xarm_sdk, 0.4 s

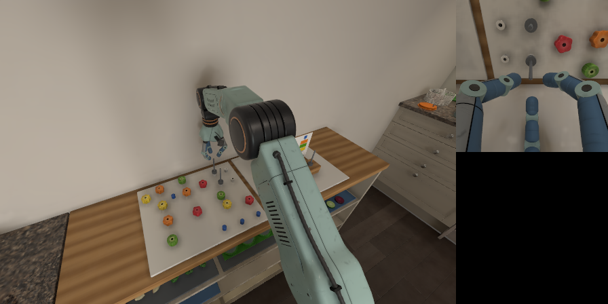R 631 -53 140, -1 0 -100, 50 86 0, 33, tips 0 -25 147, 21 12 147, -21 12 147. Base. Head -27 39. Camera 46 171 662, 69 -35 -63, -45 -89 0
arm.set_servo_cartesian([631.0, -53.4, 139.6, -179.9, -0.3, 149.8])
arm.set_gripper_position(196)
arm.move_thumb(0.0, -24.6, 146.6)
arm.move_index(21.3, 12.2, 146.7)
arm.move_middle(-20.7, 12.1, 146.8)
base.move(0.0, 0.0, 0.0)
head.move(-27.0, 39.4)

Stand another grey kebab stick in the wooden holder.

arm.set_servo_cartesian([630.3, -55.1, 127.6, -180.0, -0.3, 149.8])
arm.set_gripper_position(199)
arm.move_thumb(0.0, -24.6, 146.7)
arm.move_index(21.3, 12.3, 146.6)
arm.move_middle(-20.8, 12.2, 146.8)
base.move(0.1, -0.2, 0.0)
